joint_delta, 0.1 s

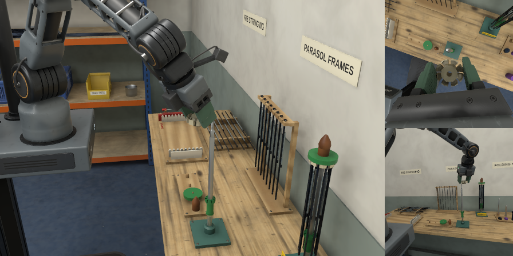R joints 50 23 92 33 62 88, 448 -325 347, 44 22 -87, 45 -89 0, 49. Torso joints 523. Camera 296 -1070 654, 17 90 -41, 98 -18 0

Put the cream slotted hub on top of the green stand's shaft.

R487506492499496512490
